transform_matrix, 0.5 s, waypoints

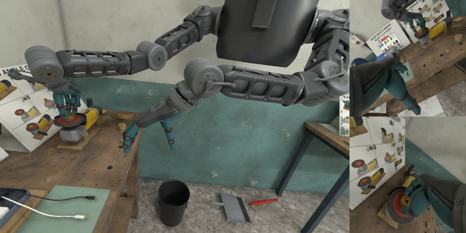R 552 -554 136, 2 -2 -100, -85 -52 -1, 28, tips 15 24 124, 24 67 125, 6 68 125, -10 43 56. L 576 -175 163, 0 0 -100, -46 89 0, 96, tips 15 12 123, 21 -106 124, 4 -106 125, -13 -107 122. Base. Camera 890 15 427, -83 -35 -43, -43 90 10
right matrix: 0.521 -0.853 0.024 0.552 -0.853 -0.522 -0.018 -0.554 0.027 -0.011 -1.000 0.136; gripper: 0.028; thumb: 0.015 0.024 0.124; index: 0.024 0.067 0.125; middle: 0.006 0.068 0.125; ring: -0.010 0.043 0.056
left matrix: -0.886 -0.463 -0.002 0.576 -0.463 0.886 0.005 -0.175 -0.001 0.005 -1.000 0.163; gripper: 0.096; thumb: 0.015 0.012 0.123; index: 0.021 -0.106 0.124; middle: 0.004 -0.106 0.125; ring: -0.013 -0.107 0.122
base: 0.000 0.000 0.000

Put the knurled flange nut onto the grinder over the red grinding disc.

right matrix: 0.671 -0.742 0.019 0.553 -0.741 -0.671 -0.019 -0.555 0.026 -0.001 -1.000 0.134; gripper: 0.033; thumb: 0.015 0.021 0.124; index: 0.024 0.070 0.126; middle: 0.006 0.071 0.125
left matrix: -0.886 -0.463 -0.001 0.576 -0.463 0.886 0.005 -0.175 -0.001 0.005 -1.000 0.164
